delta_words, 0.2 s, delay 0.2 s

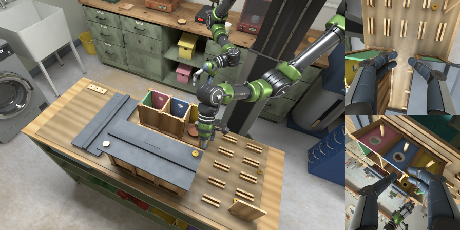R 163 701 756, -53 71 -47, 82 58 -5, 22, tips 0 -20 145, 12 19 147, -12 19 146. L 178 698 414, 25 97 4, -40 14 -91, 23, tips 0 21 145, 12 -19 147, -12 -19 147. Base. Camera 936, 3 78 62, 100 -4 0

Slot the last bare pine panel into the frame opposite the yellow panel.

R right 0 tipaway 0 close 1t500499500i500499500m500500500 L right 66 down 8 near 91 tipnear 2 cw 1 tipright 4 open 1t500500500i500500500m500500500 B500500500
